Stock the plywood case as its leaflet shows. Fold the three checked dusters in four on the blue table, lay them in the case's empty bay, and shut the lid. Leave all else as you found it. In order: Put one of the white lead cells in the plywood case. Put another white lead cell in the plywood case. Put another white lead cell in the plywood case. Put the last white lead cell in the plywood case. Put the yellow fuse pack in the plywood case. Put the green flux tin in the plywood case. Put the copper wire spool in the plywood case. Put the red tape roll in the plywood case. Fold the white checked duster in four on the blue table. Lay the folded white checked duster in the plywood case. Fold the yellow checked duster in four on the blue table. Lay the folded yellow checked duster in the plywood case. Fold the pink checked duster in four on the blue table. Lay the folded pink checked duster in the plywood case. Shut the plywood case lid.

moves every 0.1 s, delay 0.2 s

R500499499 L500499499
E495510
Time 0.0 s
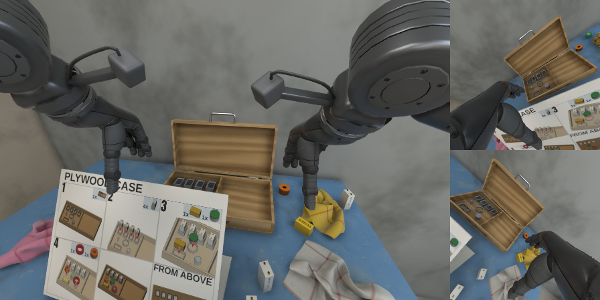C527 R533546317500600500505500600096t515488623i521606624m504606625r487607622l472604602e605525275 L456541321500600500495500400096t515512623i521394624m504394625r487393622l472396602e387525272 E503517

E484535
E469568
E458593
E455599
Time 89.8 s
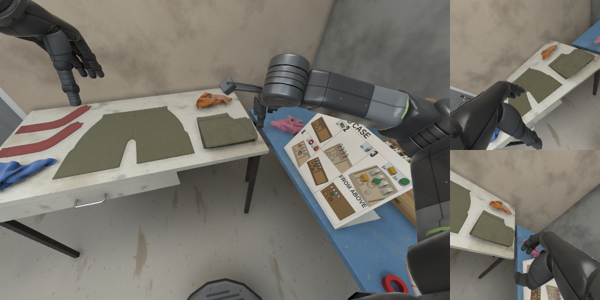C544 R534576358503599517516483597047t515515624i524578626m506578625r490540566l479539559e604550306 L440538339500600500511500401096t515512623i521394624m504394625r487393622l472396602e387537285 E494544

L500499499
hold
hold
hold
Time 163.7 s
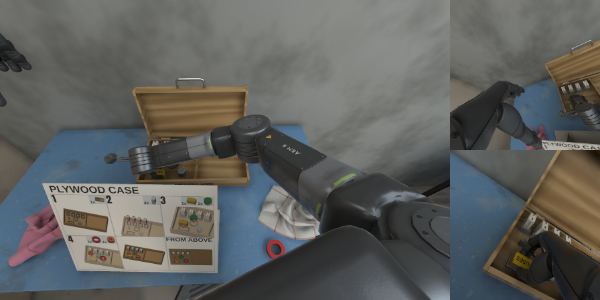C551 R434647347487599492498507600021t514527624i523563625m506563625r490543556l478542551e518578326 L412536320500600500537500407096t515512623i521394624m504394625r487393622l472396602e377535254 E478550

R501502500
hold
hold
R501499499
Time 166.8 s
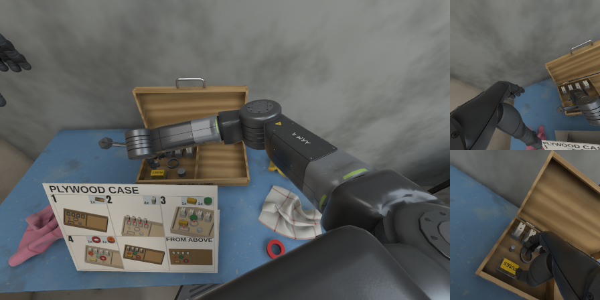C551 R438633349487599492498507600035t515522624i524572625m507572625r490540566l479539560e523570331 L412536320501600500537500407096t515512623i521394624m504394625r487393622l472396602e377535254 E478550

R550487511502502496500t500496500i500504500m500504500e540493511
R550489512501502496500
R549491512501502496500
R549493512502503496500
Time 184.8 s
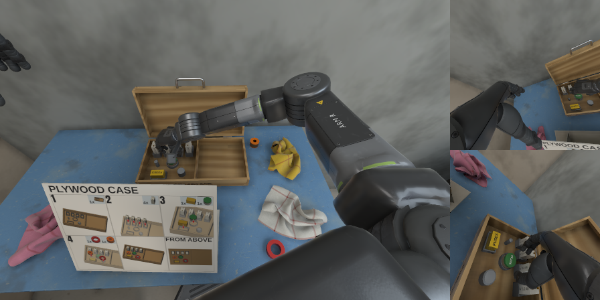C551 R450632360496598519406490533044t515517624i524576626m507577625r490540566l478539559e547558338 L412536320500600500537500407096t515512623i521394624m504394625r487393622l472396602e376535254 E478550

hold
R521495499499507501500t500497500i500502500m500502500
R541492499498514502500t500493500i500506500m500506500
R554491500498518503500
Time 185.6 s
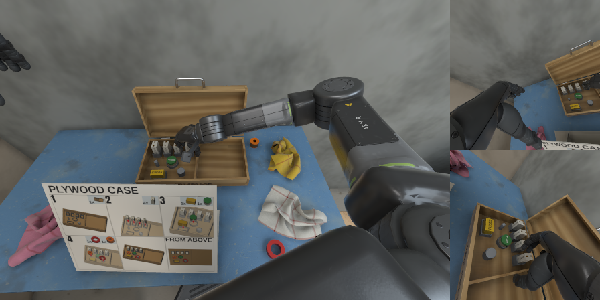C551 R469629360497599517418488555056t515511624i524582626m507582625r490540566l478539559e564560337 L412536320500600500537500407096t515512623i521394624m504394625r487393622l472396602e376535253 E478550

R551500508500517502500
R551502509500517501500
R551501510500516501500
R551501510500517501500e533496483
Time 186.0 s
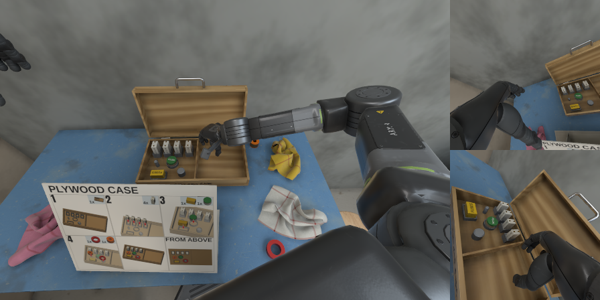C551 R490628363497599516434486574057t515511624i524582626m507582625r490540566l478539559e582561332 L412536320500600500537500407096t515512623i521394624m504394625r487393622l472396602e376535254 E478550

R551501511500517502500
R549502511500517502500
R549503513500517501500
R544504516500517501500
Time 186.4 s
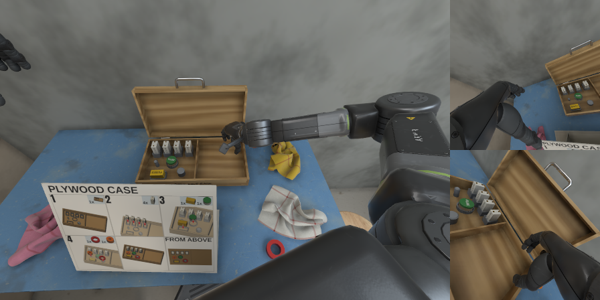C551 R510629367499599517453485587057t515511624i524582626m507582625r490540566l478539559e595560325 L412536320500600500537500407096t515512623i521394624m504394625r487393622l472396602e376535254 E478550

R540505521500517502500
R536508525500518502500
R530510528499518502500
R522512530500516501500
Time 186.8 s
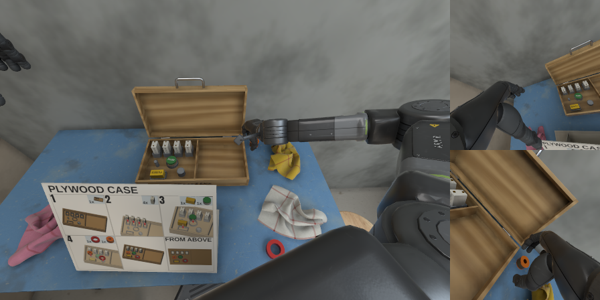C551 R527631374500599516475484596057t515511624i524582626m507582625r490540566l478539559e603560318 L412536320500600500537500407096t515512623i521394624m504394625r487393622l472396602e376535254 E478550

R515515530500513501500
R506517529500508501500
R501517527e483505512
R499511517
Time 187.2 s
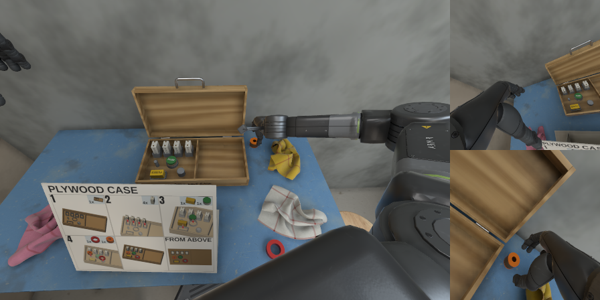C551 R536637386501599515496485599057t515511624i524582626m507582625r490540566l478539559e602562319 L412536320500600500537500407096t515512623i521394624m504394625r487393622l472396602e376535254 E478550

hold
R500499499
hold
hold
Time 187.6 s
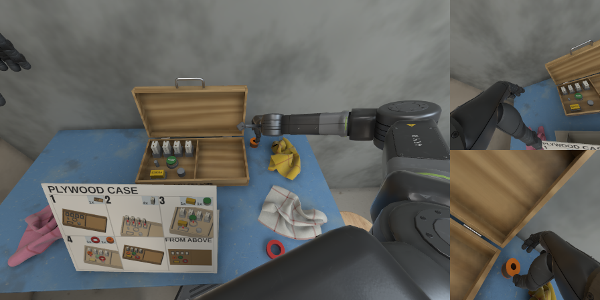C551 R536641392501599515497485599057t515511624i524582626m507582625r490540566l478539559e597564322 L412536320500600500537500407096t515512623i521394624m504394625r487393622l472396602e376535253 E478550

hold
hold
hold
hold
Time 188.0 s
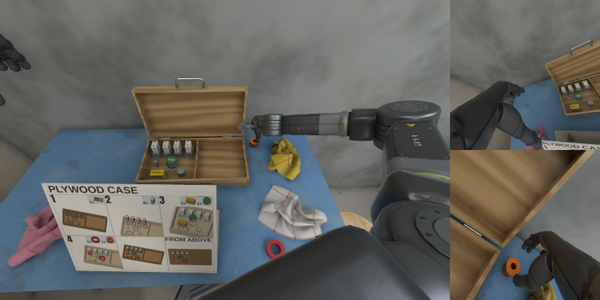C551 R536641392501599515497485599057t515511624i524582626m507582625r490540566l478539559e597564322 L412536320500600500537500407096t515512623i521394624m504394625r487393622l472396602e376535254 E478550

R499498498
hold
hold
hold
R499507499
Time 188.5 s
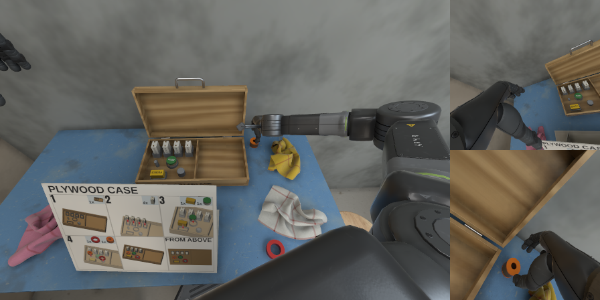C551 R536641392501599515497485599057t515511624i524582626m507582625r490540566l478539559e597564322 L412536320500600500537500407096t515512623i521394624m504394625r487393622l472396602e376535254 E478550

R499514499
R500520499
R501519500
R500519499501500499500
R500517499
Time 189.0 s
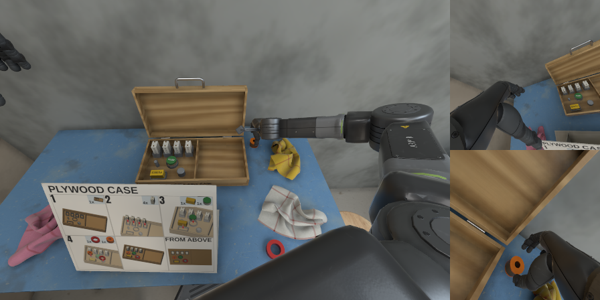C551 R535646392501599515497485599057t515511624i524582626m507582625r490540566l478539559e596566323 L412536320500600500537500407096t515512623i521394624m504394625r487393622l472396602e376535254 E478550

R500511499
hold
hold
R500499499
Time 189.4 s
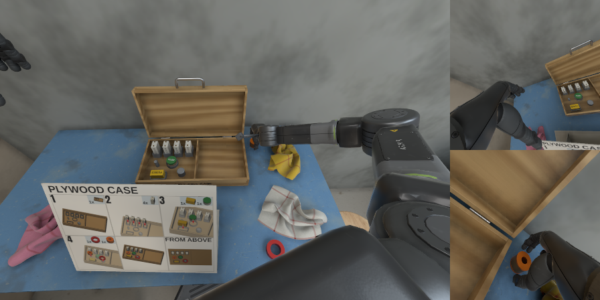C551 R536653392502599516497484599057t515511624i524582626m507582625r490540566l478539559e594570323 L412536320500600500537500407096t515512623i521394624m504394625r487393622l472396602e376535254 E478550

hold
Rt500507500i500495500m500495500
hold
Ri500495500m500495500
Rt500504500i500495500m500495500
Rt500504500i500495500m500495500
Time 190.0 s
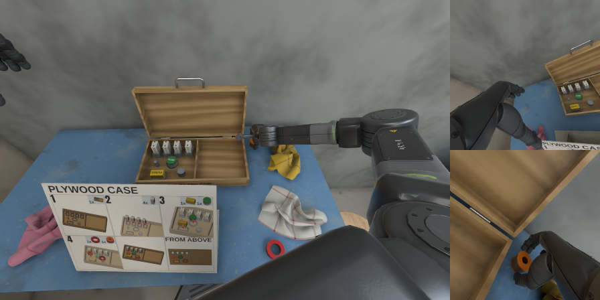C551 R536653392502599516497484599048t515516625i524578626m507579625r490540566l478539559e593570323 L412536320500600500537500407096t515512623i521394624m504394625r487393622l472396602e376535254 E478550

Rt500504500i500494500m500495500
Rt500504500i500494500m500495500
Rt499500500i500499500m499500500
Rt500507499i499497499m500498499
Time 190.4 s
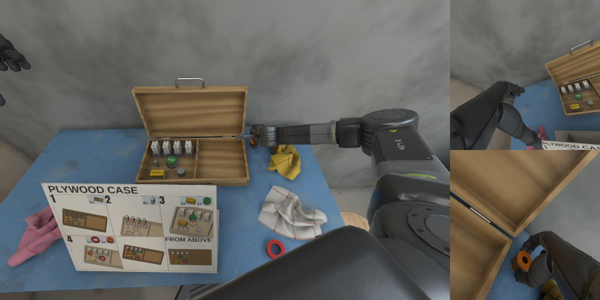C551 R536653392502599516497484599038t515519625i524572626m507573625r490540566l478539559e593570323 L412536320500600500537500407096t515512623i521394624m504394625r487393622l472396602e376535254 E478550

Rt501514497i499494498m500495498r500500497l501500497
Rt502519496i499492498m500492498
Rt501517496r500500497
Rt501518496i499491498m499491498r500500497l500500498
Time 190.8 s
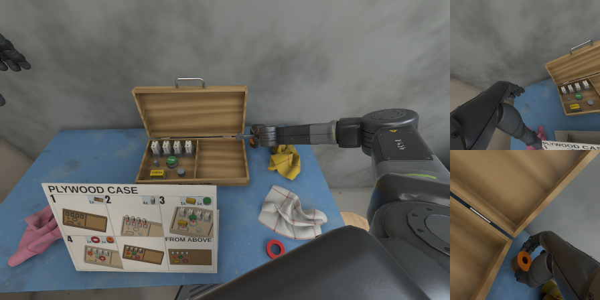C551 R536653392502599516497484599036t515520625i524571625m506572625r490540565l479539559e593570323 L412536320500600500537500407096t515512623i521394624m504394625r487393622l472396602e376535254 E478550

Rl500500498
Rr500500497l501501498
Rr500500497l501501498
hold
Rr500501498l500500498
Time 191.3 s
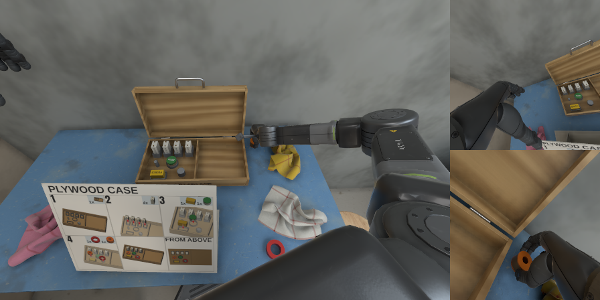C551 R536653392502599516497484599035t515521624i524571625m506572625r490540560l479540554e593570323 L412536320500600500537500407096t515512623i521394624m504394625r487393622l472396602e376535254 E478550

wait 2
R501487497500499500500m500491497r499501499l500501499
R501475495500498500500
R500466493500498500500
R498468489500497500500r500501499l500501499
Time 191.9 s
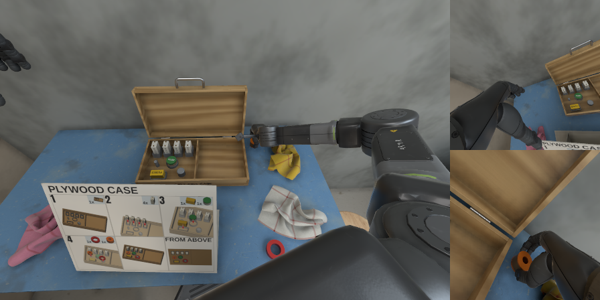C551 R536652392502599516497484599035t515521624i524571625m506572625r490541557l479540552e594569323 L412536320500600500537500407096t515512623i521394624m504394625r487393622l472396602e376535253 E478550

R493469483500495500500
R489471477500493500500
R482473472500490500500
R478475469500489500500
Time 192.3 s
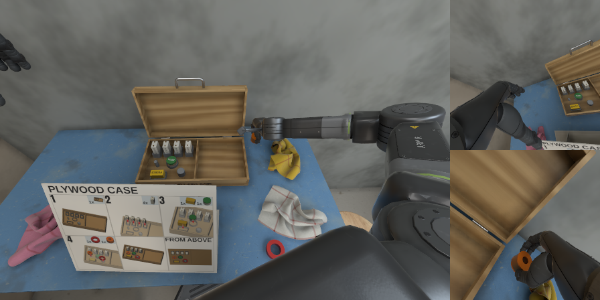C551 R535640388501599516492484598035t515521624i524570625m506571625r490542556l478542551e600564321 L412536320500600500537500407096t515512623i521394624m504394625r487393622l472396602e376535254 E478550

R470479469500488500500
R466484472500489500500
R458490476500489500500e483500513
R455493480500490500500e477500517
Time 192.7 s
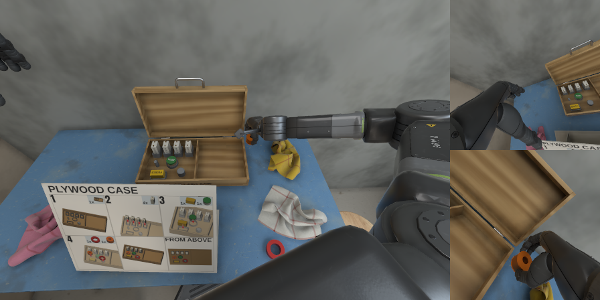C551 R527631377499599516479484596035t515521624i524570625m506571625r490542556l478542551e603560319 L412536320500600500537500407096t515512623i521394624m504394625r487393622l472396602e376535254 E478550

R451496483499490500500
R452497484499490500500
R450497484500490500500
R451497484500490500500
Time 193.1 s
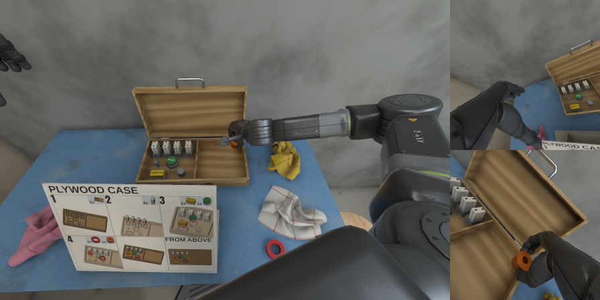C551 R509628369497599516465484592035t515521624i524570625m506571625r490542556l478542551e594561325 L412536320500600500537500407096t515512623i521394624m504394625r487393622l472396602e376535254 E478550

R450497485500490500500
R450498485500490501500
R451498487501491501500
R451499488500491500500
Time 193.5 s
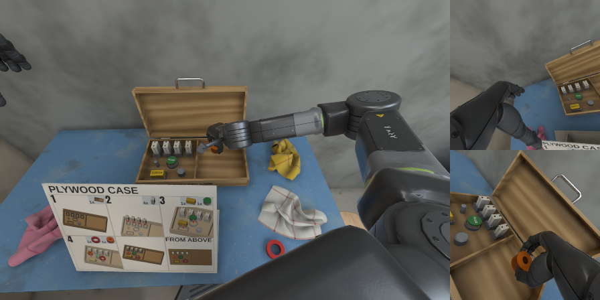C551 R489628363495599515452485587035t515521624i524570625m506571625r490542556l478542551e581564331 L412536320500600500537500407096t515512623i521394624m504394625r487393622l472396602e376535254 E478550

R450499491500491500500
R449500493500491500500e456501507
R449501494501492501500e455501505
R449502495501492501500
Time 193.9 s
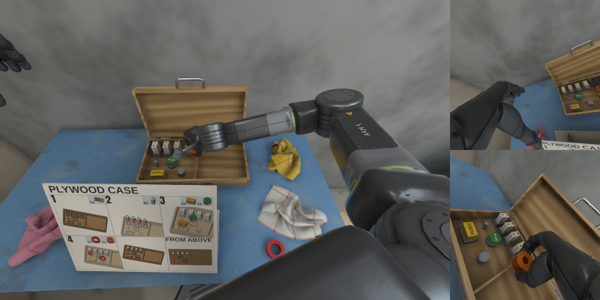C551 R470628359493599514442485580035t515521624i524570625m506571625r490542556l478542551e565566336 L412536320500600500537500407096t515512623i521394624m504394625r487393622l472396602e376535254 E478550

R452503496500492500500
R454502497500492500500
R460504499500493501500
R466506500501495501500
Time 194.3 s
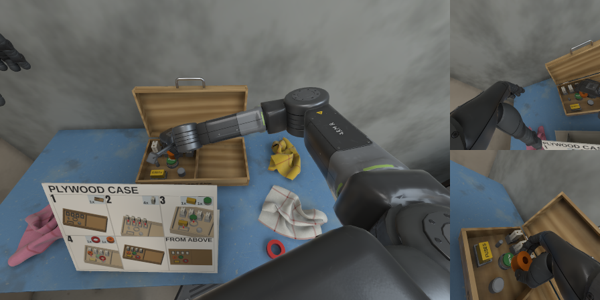C551 R449629357492599513433485573035t515521624i524570625m506571625r490542556l478542551e547566337 L412536320500600500537500407096t515512623i521394624m504394625r487393622l472396602e376535253 E478550

R474509502
R481510503
R487512504
R490512504
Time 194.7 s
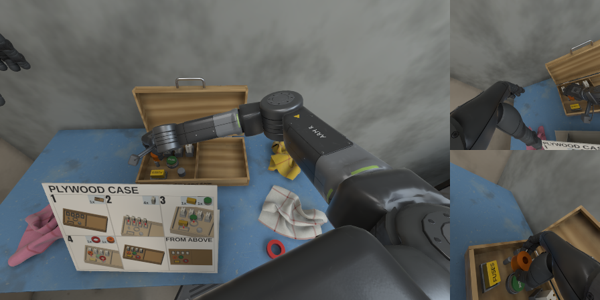C551 R435632357491599513428485568035t515521624i524570625m506571625r490542556l478542551e534568335 L412536320500600500537500407096t515512623i521394624m504394625r487393622l472396602e376535253 E478550

R495508503
R499502501
hold
hold
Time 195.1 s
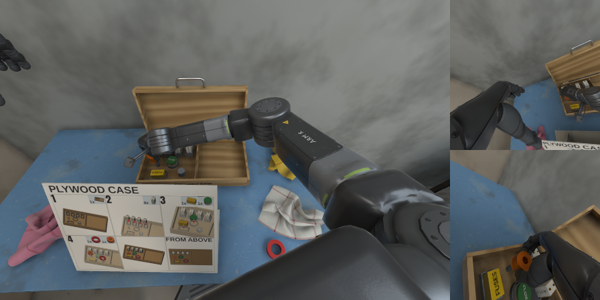C551 R430637359491599513428484568035t515521624i524570625m506571625r490542556l478542551e529570333 L412536320500600500537500407096t515512623i521394624m504394625r487393622l472396602e377535254 E478550

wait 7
R502499500
hold
hold
hold
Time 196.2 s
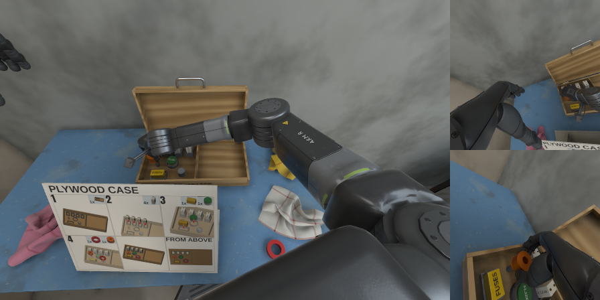C551 R430637359490599513428484568035t515521624i524570625m506571625r490542556l478542551e529571333 L412536320500600500537500407096t515512623i521394624m504394625r487393622l472396602e376535254 E478550

R502503500
R502508501
R502510500
R501507500
R501505500
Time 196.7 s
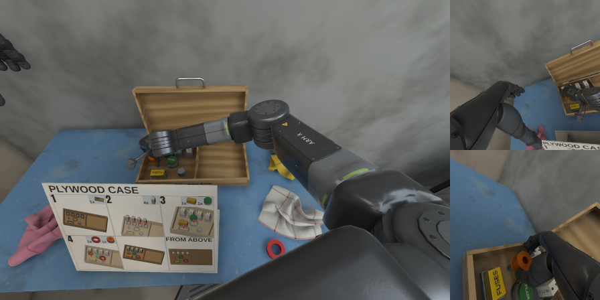C551 R430640359491599513428484568035t515521624i524570625m506571625r490542556l478542551e529572332 L412536320500600500537500407096t515512623i521394624m504394625r487393622l472396602e376535254 E478550

R501505500
R501505499
R502505499
hold
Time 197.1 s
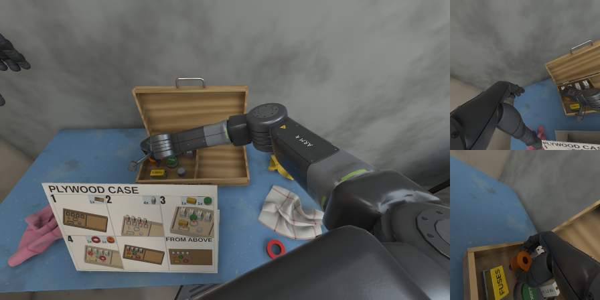C551 R430642359490599513428484568035t515521624i524570625m506571625r490542556l478542551e528573332 L412536320500600500537500407096t515512623i521394624m504394625r487393622l472396602e376535254 E478550

R502500500
hold
hold
hold
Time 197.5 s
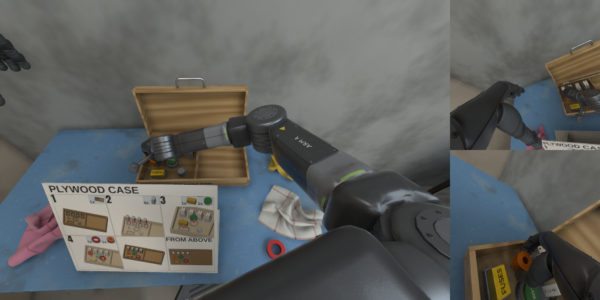C551 R430644359490599513428484568035t515521624i524570625m506571625r490542556l478542551e528574331 L412536320500600500537500407096t515512623i521394624m504394625r487393622l472396602e377535254 E478550

R501502500
R501506500
R501509499
R502508499
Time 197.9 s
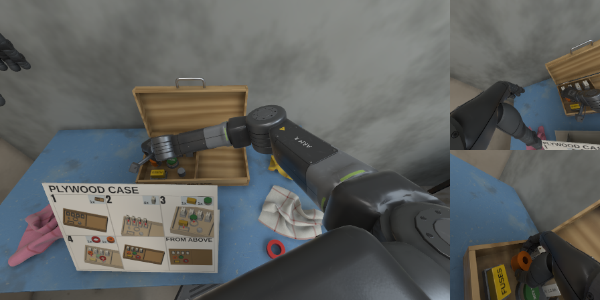C551 R430645360490599513428484568035t515521624i524570625m506571625r490542556l478542551e528575331 L412536320500600500537500407096t515512623i521394624m504394625r487393622l472396602e377535254 E478550

R502508499
R502508499
R502505499
hold
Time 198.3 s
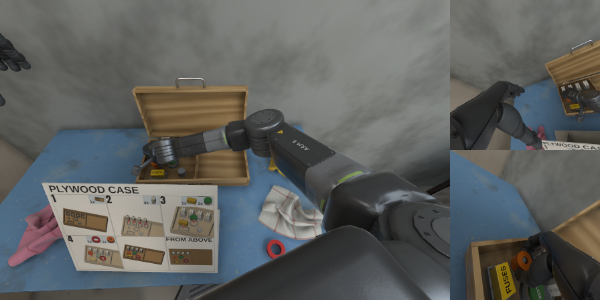C551 R430648359490599513428484568035t515521624i524570625m506571625r490542556l478542551e527577330 L412536320500600500537500407096t515512623i521394624m504394625r487393622l472396602e377535254 E478550

hold
Rt500513497i498493499m501493498
Rt500504499i499498499m500498499
Rt500499500i501500500m499500500
Rt500499500i501501500m499501500
Rt500498500i500501500m500501500
R501499500t500498500i499502500m500502500
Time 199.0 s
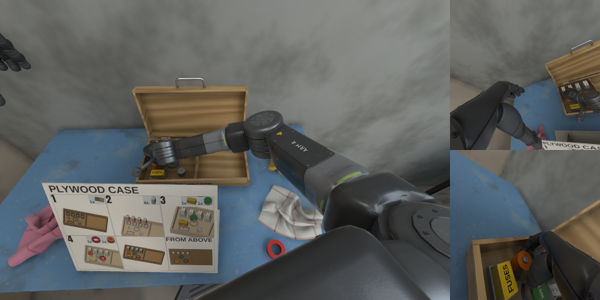C551 R430650359490599513428484568037t515520624i524572625m506573625r490542556l478542551e527578330 L413536320500600500537500407096t515512623i521394624m504394625r487393622l472396602e377535254 E478550

Rt500495500i499504500m500504500r500499501l500499501
Rt500497500i500504500r500497503
Ri500503500r500499506l501498505
R501499499r500499505l500499503
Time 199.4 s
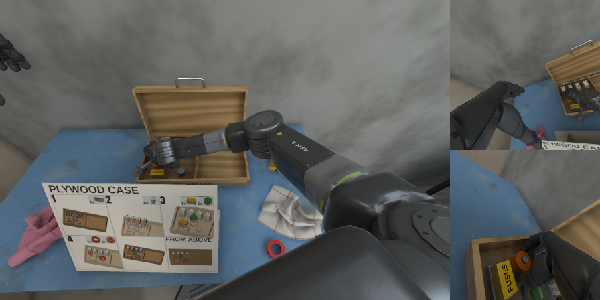C551 R430650360491599513428484568043t515517624i524575625m506576625r490542556l478542551e527578330 L412536320500600500537500407096t515512623i521394624m504394625r487393622l472396602e376535254 E478550

Rl501499506
Rr500500502
Rm501500500r500500502l501499504
Rr500500502
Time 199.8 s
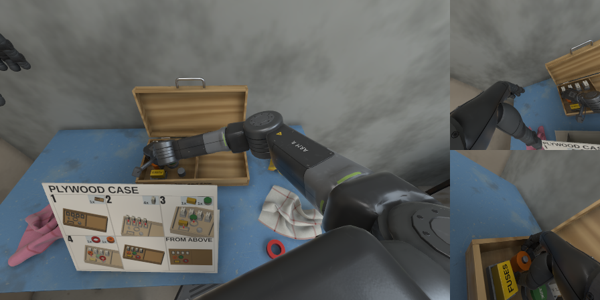C551 R430650359490599513428484568047t515516624i524578625m506578625r490540562l478540556e527578330 L412536320500600500537500407096t515512623i521394624m504394625r487393622l472396602e376535254 E478550

Rr500500502l500500501
Rr500500502
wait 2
R501492499
R502486499
R502481499
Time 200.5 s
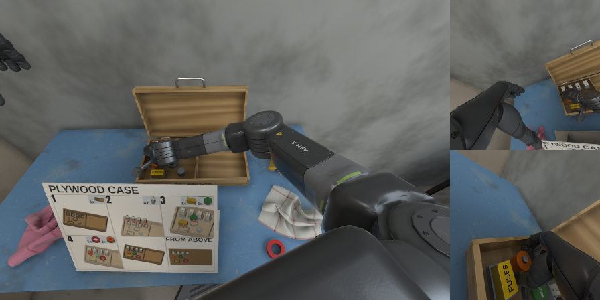C551 R430650359490599513428484568047t515516624i524578625m507578625r490540566l479539560e527578330 L412536320500600500537500407096t515512623i521394624m504394625r487393622l472396602e376535254 E478550

R503481499
R504478498
R506475498
R506472496
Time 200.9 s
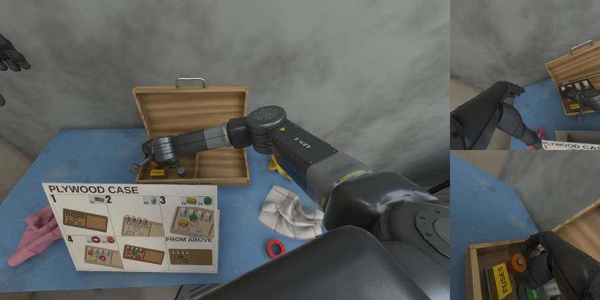C551 R431644359490599513428484568047t515516624i524578625m507578625r490540566l479539560e528574331 L412536320500600500537500407096t515512623i521394624m504394625r487393622l472396602e376535254 E478550

R507473496
R505481497
hold
hold
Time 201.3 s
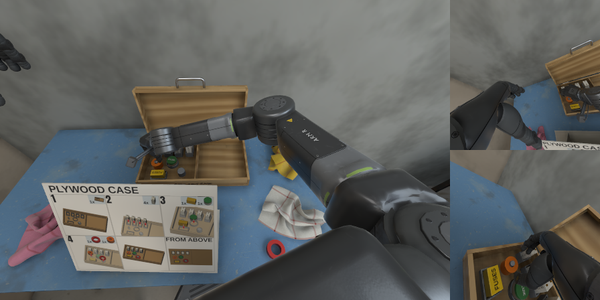C551 R433634358490599513428484568047t515516624i524578625m507578625r490540566l479539560e532569334 L412536320500600500537500407096t515512623i521394624m504394625r487393622l472396602e376535254 E478550

hold
hold
R521496498499503500500t500497500i500503500m500503500
R541493496498507500500t500492500i500508500m500509500
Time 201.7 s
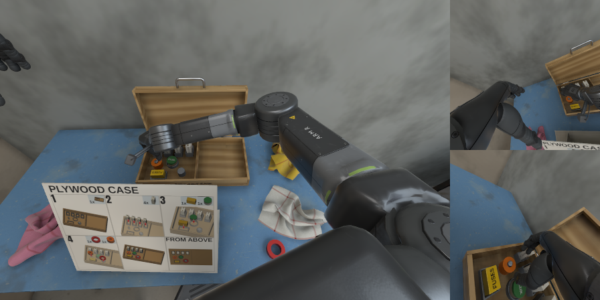C551 R433632358490599513428484568047t515516624i524578625m507578625r490540566l479539560e532568334 L412536320500600500537500407096t515512623i521394624m504394625r487393622l472396602e376535254 E478550

R554491496498510500500t500488500i500512500m500512500
R553491495498510500500
R553492495498510500500
R552493495498510499500
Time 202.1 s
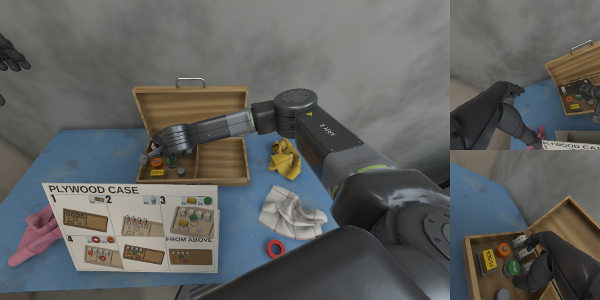C551 R448630356491599512435485575067t515506624i524588626m507588625r490540566l479539560e543567336 L413536320501600500537500407096t515512623i521394624m504394625r487393622l472396602e376535254 E478550

R553495495498510499500
R553496495498510499500
R553497496498511499500
R554498496498511499500
